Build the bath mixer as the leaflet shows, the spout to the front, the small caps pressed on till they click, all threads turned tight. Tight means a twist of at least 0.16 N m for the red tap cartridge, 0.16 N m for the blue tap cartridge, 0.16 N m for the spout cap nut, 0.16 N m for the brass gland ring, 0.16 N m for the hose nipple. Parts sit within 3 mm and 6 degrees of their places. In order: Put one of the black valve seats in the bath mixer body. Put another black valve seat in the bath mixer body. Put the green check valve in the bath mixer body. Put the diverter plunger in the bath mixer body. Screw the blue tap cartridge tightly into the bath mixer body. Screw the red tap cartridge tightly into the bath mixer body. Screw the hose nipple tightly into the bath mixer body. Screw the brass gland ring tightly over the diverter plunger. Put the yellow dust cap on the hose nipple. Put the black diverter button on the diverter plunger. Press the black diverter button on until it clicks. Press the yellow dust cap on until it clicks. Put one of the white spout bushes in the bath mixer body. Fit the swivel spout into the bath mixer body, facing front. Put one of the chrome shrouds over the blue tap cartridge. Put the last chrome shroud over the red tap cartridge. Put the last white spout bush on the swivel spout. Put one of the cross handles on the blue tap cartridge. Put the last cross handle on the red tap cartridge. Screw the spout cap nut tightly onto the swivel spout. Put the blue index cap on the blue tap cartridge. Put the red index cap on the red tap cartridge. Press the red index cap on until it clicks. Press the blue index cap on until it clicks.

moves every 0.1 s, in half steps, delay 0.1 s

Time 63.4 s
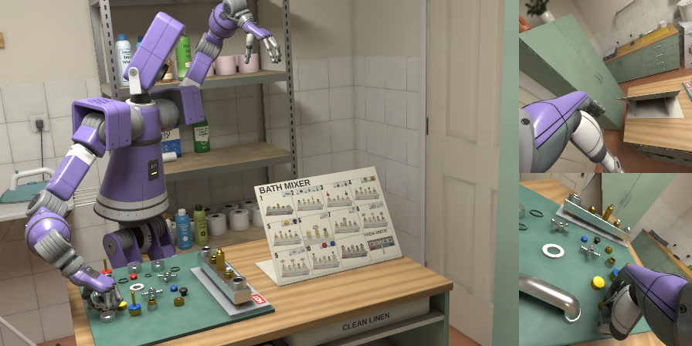C515 R389675584500600500600500492004t517532607i518559608m507544574r490541566e334621648 L500526752500600500416500554096t515512623i521394624m504394625r487393622e448513823

Rt500503500i499500500
R500500500500500500500t500501499i500498499
Rt501503498i501496497m500500498r500500498
Rt501502498m500500497r500500497
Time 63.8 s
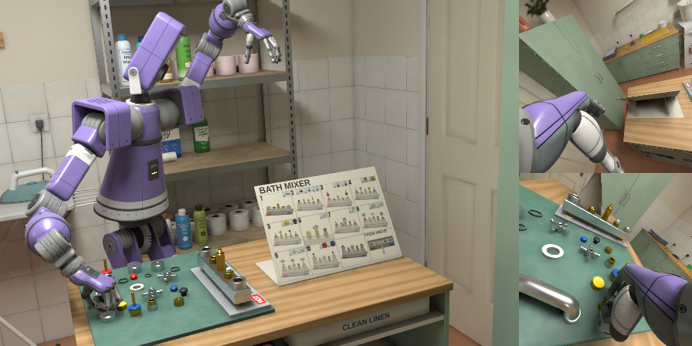C515 R389675584500600500600500492003t517533607i518558608m507544574r490541566e334621648 L500526752500600500416500554096t515512623i521394624m504394625r487393622e448513823

Rt501504498i501495498m500500497
Rt500505498m500500497r500500497
Ri501494497m500500497r500500497
Rt500506497i501493497m500500497
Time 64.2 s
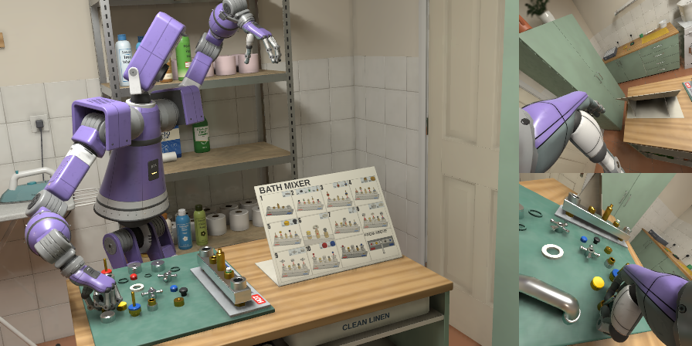C515 R389675584500600500600500492003t518533607i518558608m507544570r490541562e334621648 L500526752500600500416500554096t515512623i521394624m504394625r487393622e448513823

Rm500500497r500500497
R500496500
R502490503m500500497r500501497
R511476507
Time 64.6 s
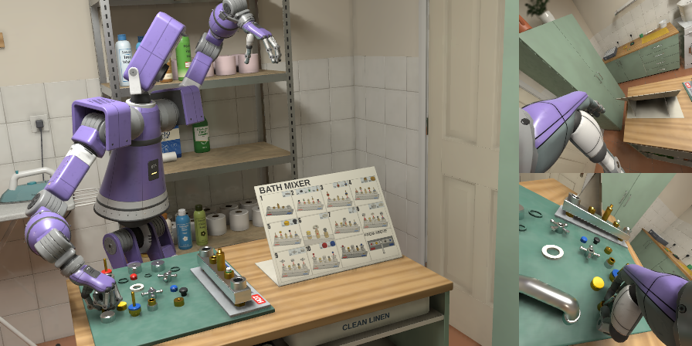C515 R389675584500600500600500492003t518533607i518557608m507544567r490541559e333621648 L500526752500600500416500554096t515512623i521394624m504394625r487393622e448513823

R523464514500498500500m500500497r500501498
R545458527499496498500
R564460538499496498500
R579464548500494500500m500501499r500501499
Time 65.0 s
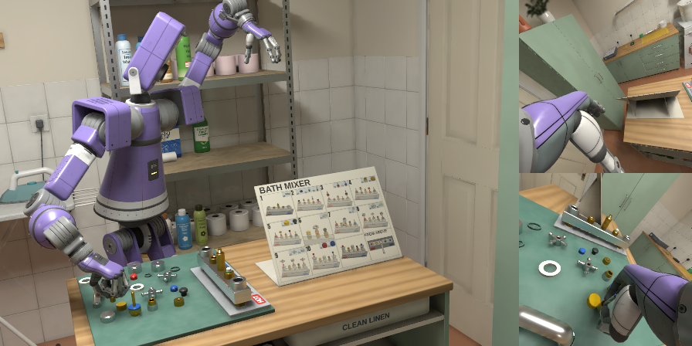C515 R396667588500600500600500494003t518533607i518557608m507544564r490542557e332620648 L500526752500600500416500554096t515512623i521394624m504394625r487393622e448513823

R587466550500494500500
R587468550502494499500
R589468553502494499500
R587470554500494500500
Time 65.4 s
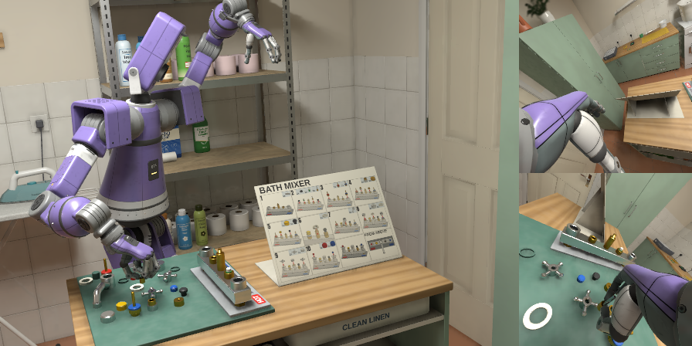C515 R415660599500600500600500498003t518533607i518557608m507545563r490543556e337622646 L500526752500600500416500554096t515512623i521394624m504394625r487393622e448513823

R587468554500494500500
R589466553501494497500
R588468551501494497500e565512491
R589468553502492499500e575512492
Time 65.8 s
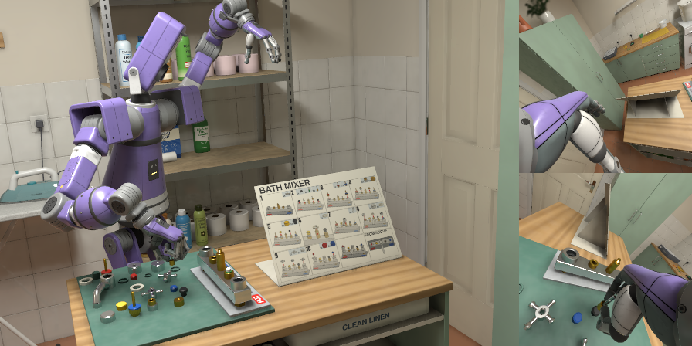C515 R435653611500600500600500503003t518533607i518557608m507545563r490543556e347623643 L500526752500600500416500554096t515512623i521394624m504394625r487393622e448513823

R586472552500492500500
R584486549500494500500
R578502546501496497500
R552524531501496497500
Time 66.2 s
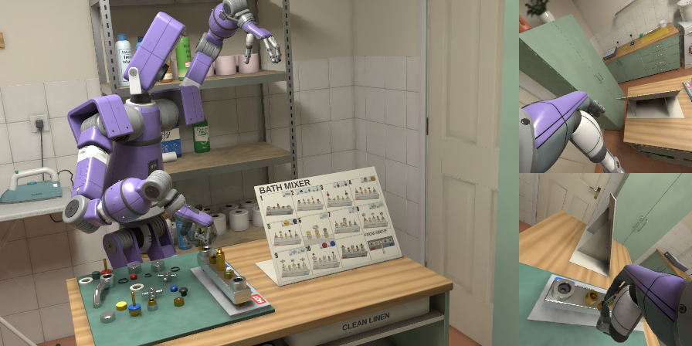C515 R454648622500600500600500508003t518533607i518557608m507545563r490543556e363625641 L500526752500600500416500554096t515512623i521394624m504394625r487393622e448513823

R524536516500498500500
R508530505
R501518502
R500508500
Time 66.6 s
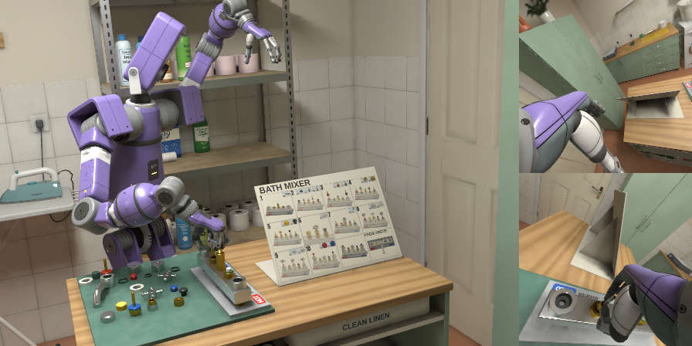C515 R459654625500600500600500509003t518533607i518557608m507545563r490543556e369627644 L500526752500600500416500554096t515512623i521394624m504394625r487393622e448513823

R500504500
hold
hold
hold
R500504500t500509495i502490494
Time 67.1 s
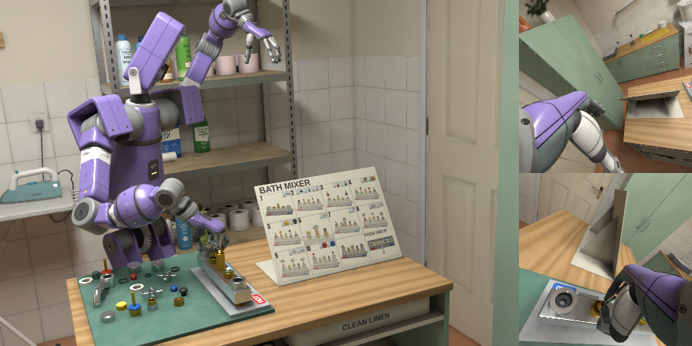C515 R459655625500600500600500509003t518533607i518557608m507545563r490543556e369628644 L500526752500600500416500554096t515512623i521394624m504394625r487393622e448513823

R501508497t500510495
R501512497t500511494i502488493
R500514500t501508496i502491495
R498518501
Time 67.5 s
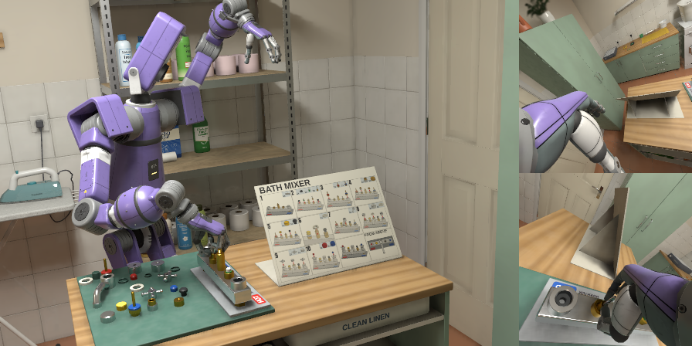C515 R459657625500600500600500509003t517533607i518557608m507545563r490543556e369628644 L500526752500600500416500554096t515512623i521394624m504394625r487393622e448513823

R496524500t501509495i502490494
R496520500t501510495i502489494
R498518501t501511495i502488494
hold
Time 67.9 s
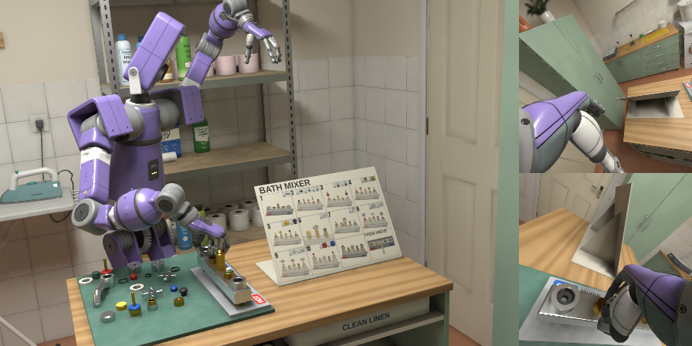C515 R459659625501600500600499509003t517533606i518558608m507545563r490543556e368628645 L500526752500600500416500554096t515512623i521394624m504394625r487393622e448513823

R497512499
hold
hold
R497508499t500506497i501494497
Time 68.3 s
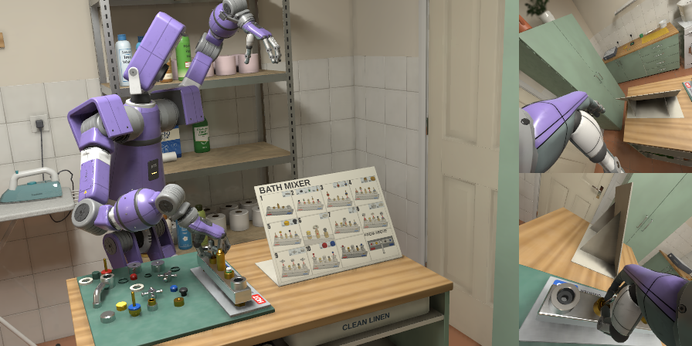C515 R459659625501600500600499509003t517533607i518558608m507545563r490543556e368629645 L500526752500600500416500554096t515512623i521394624m504394625r487393622e448513823

R499506498t500500499i500499500
R499502498t500499500i500501500
R499500498t500498500i500502500
R499498498t500497500i500503500
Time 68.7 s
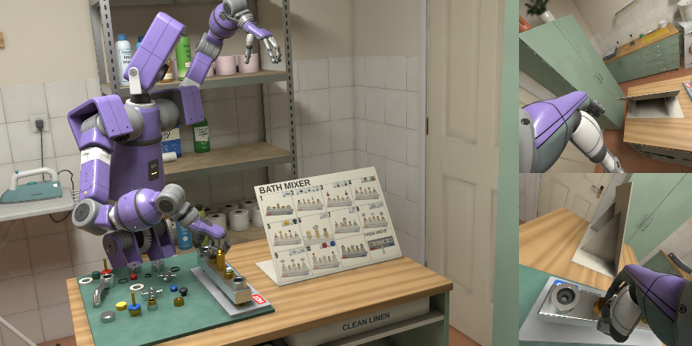C515 R459659625500600500600500509004t517533606i518558608m507545563r490543556e369629645 L500526752500600500416500554096t515512623i521394624m504394625r487393622e448513823

R500494500t500496500i499504500
R500490500t500498500i499505500m500500502r500499501
R500488500m500499506r500499505
R500486500r500497506
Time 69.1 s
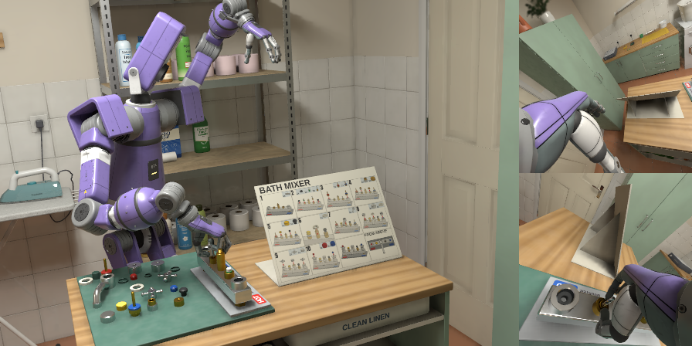C515 R459658625500600500600500509010t517529606i518563608m507545564r490542557e369628645 L500526752500600500416500554096t515512623i521394624m504394625r487393622e448513823

R498484501t501503500i501497500m499499509r500498509
R498484501t501505500i501495500r500499506
R499490503
R501496502501498502500t500503500i500495500
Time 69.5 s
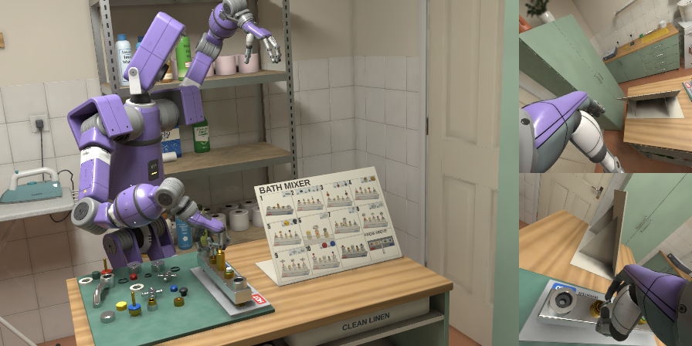C515 R459654625500600500600500509005t518532606i518561608m506543573r490540566e369627644 L500526752500600500416500554096t515512623i521394624m504394625r487393622e448513823

Rt500502500i500495500
R500500500500500500500i500495500
Rt500502500i501495500
Rt500503500i501495500
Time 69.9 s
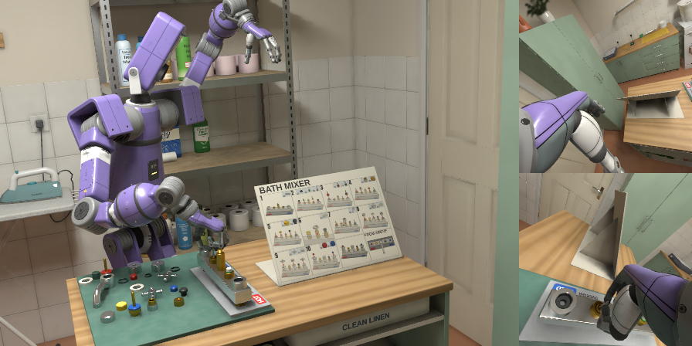C515 R459654625499600500600500509000t518535607i519556608m506543574r490540566e369627643 L500526752500600500416500554096t515512623i521394624m504394625r487393622e448513823

Rt500503500i500500499
Rt500499500i500499499
Rt500502498i500495497m500500499r500500499
Rt501505496i502492496m500500497r500500497
Rt501509495i502490495
Rm500500497r500500497
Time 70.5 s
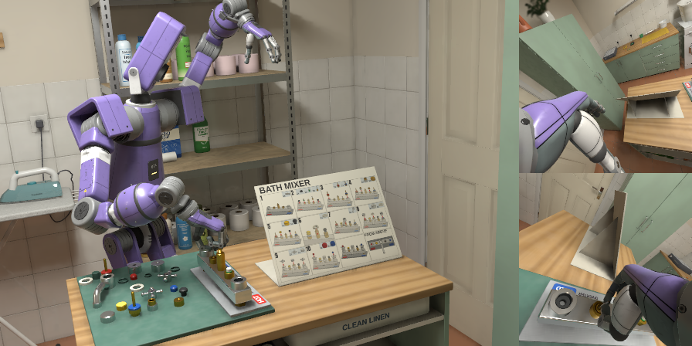C515 R459654625500600500600500509000t518537606i519554608m506543573r490540565e369627643 L500526752500600500416500554096t515512623i521394624m504394625r487393622e448513823

Ri501490495m500500497r500500497
Rt501511494i501488492m501500497
R497502499t502518489i503482487m501500497r500500497
R497504499t503521485i505479483m500500497r500501497
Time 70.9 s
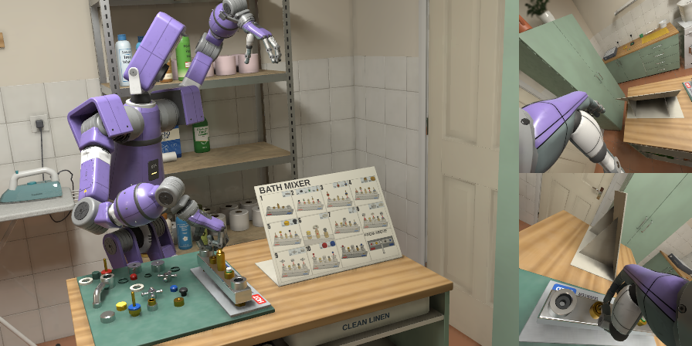C515 R459654625500600500600500509000t517537606i519553608m506543569r490540561e369627643 L500526752500600500416500554096t515512623i521394624m504394625r487393622e448513823

R497508499t503522485i505478483m500500497
R496514500i505478482m500500497r500501498
R494518501r500501498
R494522501501500502500m500501498
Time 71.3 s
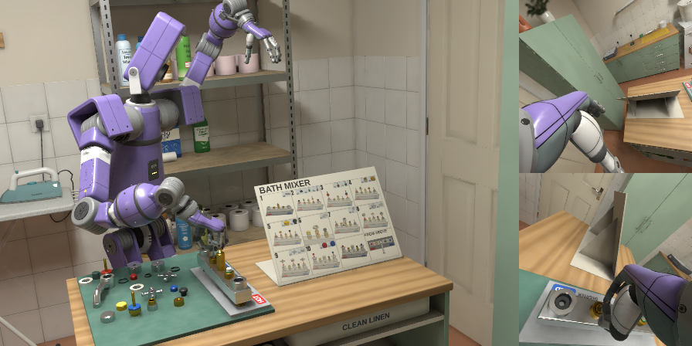C515 R459654625501600500600499509000t518538606i519554608m507544565r490541558e369627644 L500526752500600500416500554096t515512623i521394624m504394625r487393622e448513823

R494522501
Rr500501499
R494514501
hold
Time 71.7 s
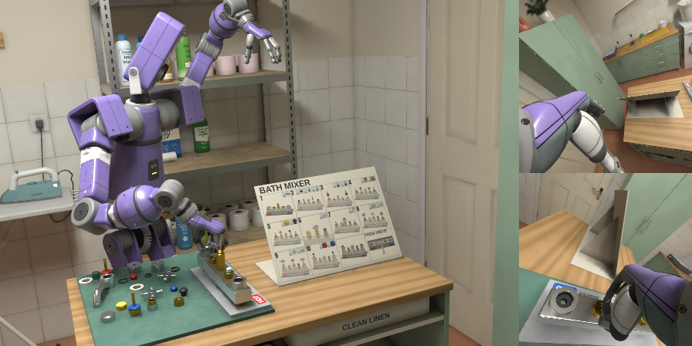C515 R459656625501600500600499509000t517538605i519554608m507544563r490542556e368628644 L500526752500600500416500554096t515512623i521394624m504394625r487393622e448513823

Rt504520487m500501499
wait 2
R496506500t502511494i503487492
R497502499t499500500i500499500m500499501
R497500499t500499500i500501500
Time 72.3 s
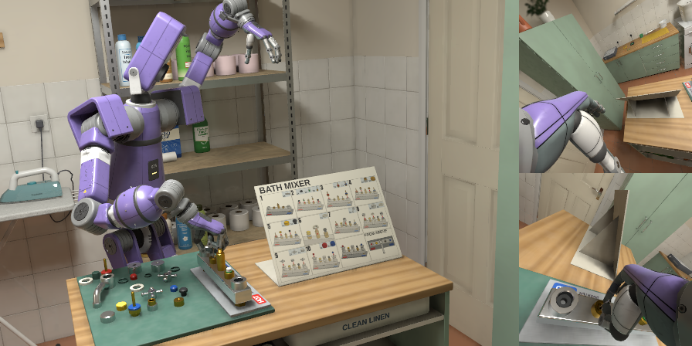C515 R459656625501600500600499509000t517538605i519554608m507545562r490543556e368628644 L500526752500600500416500554096t515512623i521394624m504394625r487393622e448513823

Rt500498500i500502500
R497498499499500503500t500497500i500502500
R499494498t500497500i500502500
R500484500t500493501i499509499m500499504r500499504
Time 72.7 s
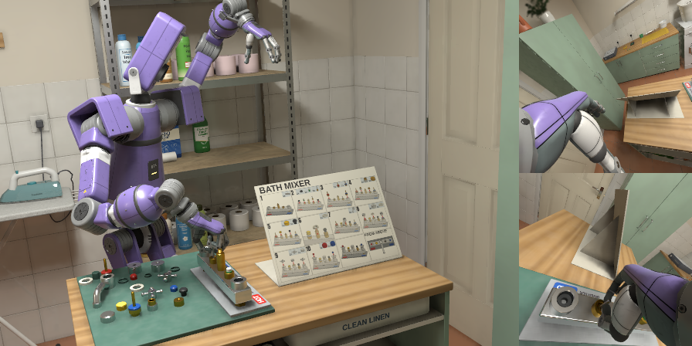C515 R459656625499600500600501509000t517536605i519557609m507544563r490543556e369627644 L500526752500600500416500554096t515512623i521394624m504394625r487393622e448513823

R500472500i499510498m500499507r500498506
R500462500t500496501i499506499m500499507r500497507
R498458501i500501500m500500506r500499505
R498456501m500500504r500500504
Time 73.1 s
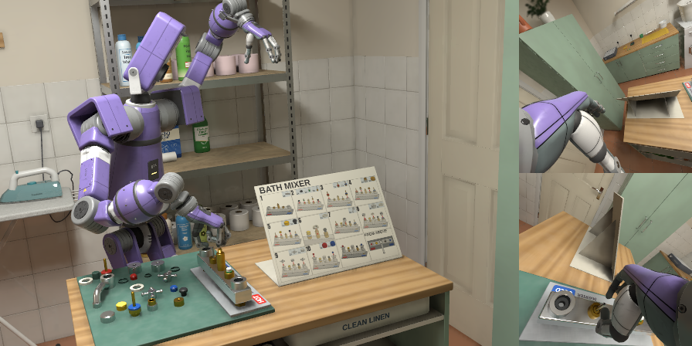C515 R459650625499600500600501509010t517530606i518566607m507543569r490541561e370626642 L500526752500600500416500554096t515512623i521394624m504394625r487393622e448513823

R500460500i500499500
R500472500m500500502r500500502e510496496
R500482500
R501490502
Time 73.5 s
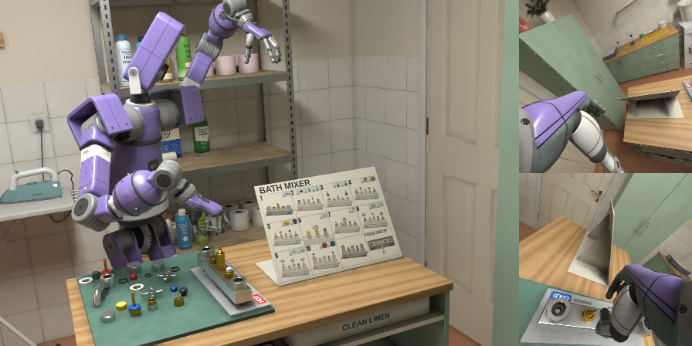C515 R458642625499600500600501509010t517529606i518565608m507543573r490541565e371623640 L500526752500600500416500554096t515512623i521394624m504394625r487393622e448513823

hold
hold
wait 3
Rt501497504i500504506m499500504
Rt501487514i498516515m498505522
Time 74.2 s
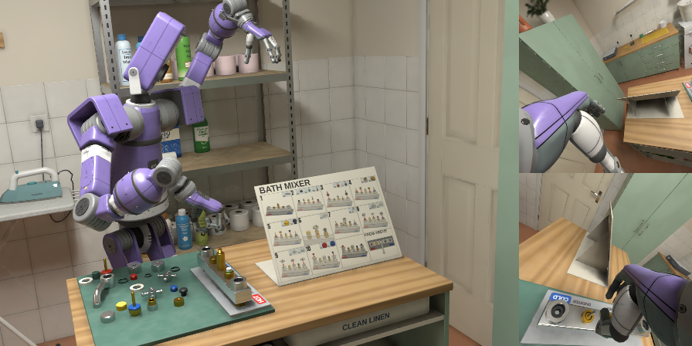C515 R459640625499600500600501509009t517530606i518565608m507543574r490540566e372623640 L500526752500600500416500554096t515512623i521394624m504394625r487393622e448513823

Rt502471518i502531517m498527543
Rt501467513i504531510m500552545
Rt499471503i504521501m501554528
Rt496485498i505510499m501538509
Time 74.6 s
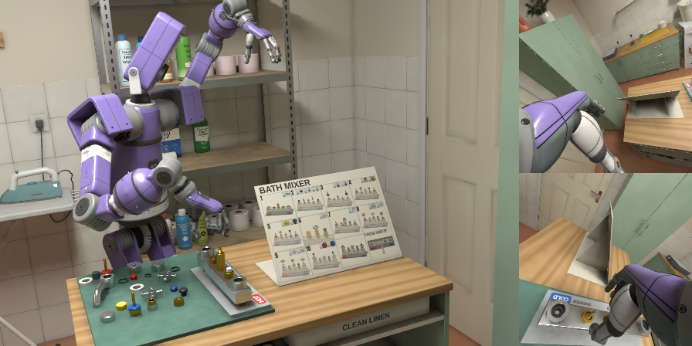C515 R459640625499600500600501509062t519504625i519595626m505566617r490540566e372623640 L500526752500600500416500554096t515512623i521394624m504394625r487393622e448513823

Rt497493498i503505499m501519500
hold
hold
R490494492500506500500t500504501i500496501m500496500
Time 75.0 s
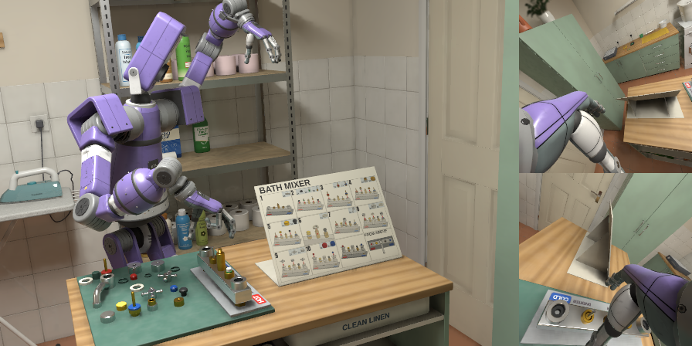C515 R459640625499600500600501509096t515488623i523605624m506605625r490540566e372623640 L500526752500600500416500554096t515512623i521394624m504394625r487393622e448513823

R479490480500512500500t500511503i500494502m500496501
R463498466500518500500t500506501i500496501m500498500
R449510456500524500500t499508500i501493500m500495500
R441518447499530498500t499509499i501490499m500490499
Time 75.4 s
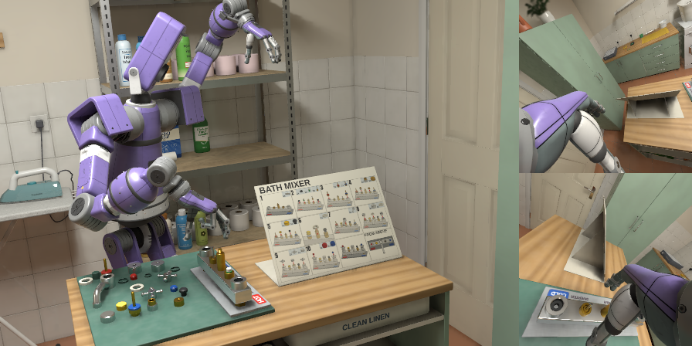C515 R454639621499600500600501501091t516495625i523601626m506603626r490540566e368623639 L500526752500600500416500554096t515512623i521394624m504394625r487393622e448513823

R436522441499534498500t500510500i500490500m500488500
R432524439500534500500t500511500i500490500m500488500
R432522439500534500500t500513500i500488500m500488500e451506516
R433524438500534500500t500512500i500490500m500488500
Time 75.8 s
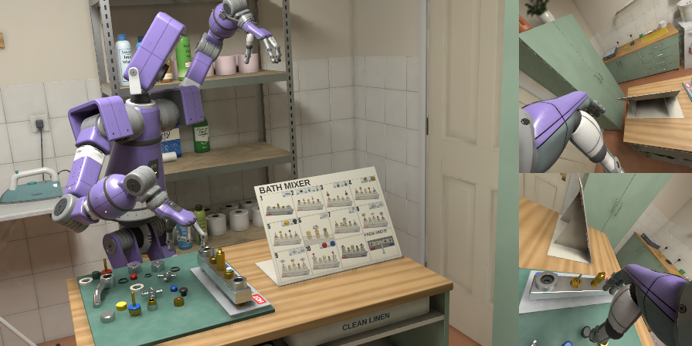C515 R440644609500600500597500477069t515506625i524589626m506591625r490540566e354623641 L500526752500600500416500554096t515512623i521394624m504394625r487393622e448513823

R434524439500534500500t500509500i500490500m500488500
R434524439498536501500t501511498i499495499m500494499r500500499
R434524439498534501500t502527493i499486497m500487496r500500497
R438522444498532501500t499500500i500498500m500498500r500500501
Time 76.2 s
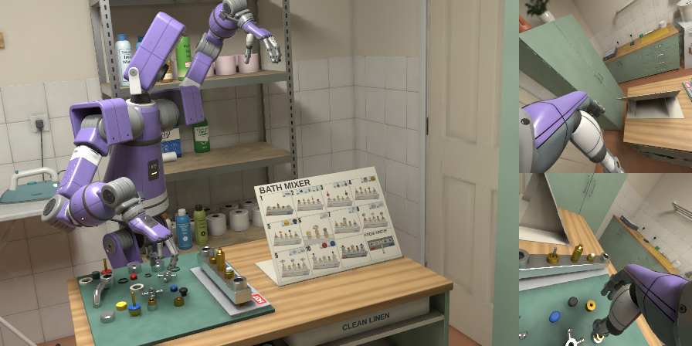C515 R425649595501600500588500452042t515519624i524576625m506577625r490540566e345625645 L500526752500600500416500554096t515512623i521394624m504394625r487393622e448513823

R442520449498530501500t500505500i500494500m500495500r500500499
R455516457501524502500t499486503i501505501m500504502r500500502
R467512469501518502500
R479508480498512501500
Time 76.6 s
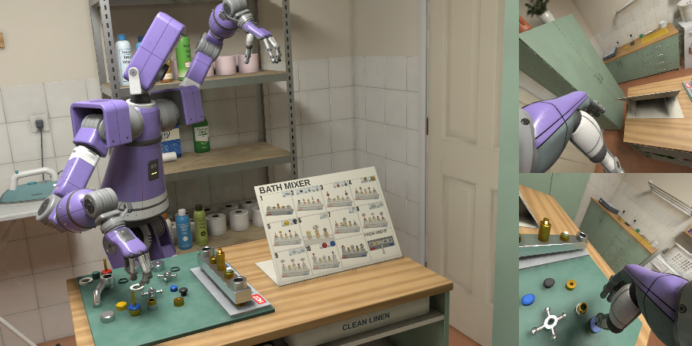C515 R413653584500600500575500434029t515527623i523570625m506571624r490540565e341625647 L500526752500600500416500554096t515512623i521394624m504394625r487393622e448513823

R489506490
R495502496500502500500
hold
hold
